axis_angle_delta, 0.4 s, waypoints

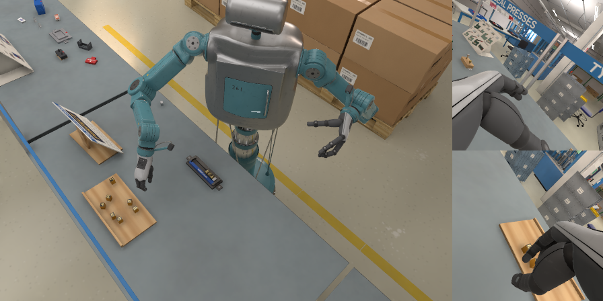R 559 -301 79, 0 1 -100, 99 -11 0, 13, tips 15 27 125, 16 67 126, 6 44 75. L 417 281 384, 39 -89 -25, -90 -42 8, 96, tips 15 12 123, 21 -106 124, 4 -106 125. Base. Camera 1203 133 1251, -60 -12 -79, -23 97 3

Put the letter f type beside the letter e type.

right position: 8.2 -11.3 -0.1; rotation: -0.83 -0.04 0.56 29.0; gripper: 1.4; thumb: 0.0 0.0 0.0; index: 0.0 -0.1 0.0; middle: 0.0 0.0 0.0
left position: 0.0 0.0 0.0
base: 0.0 0.0 0.0
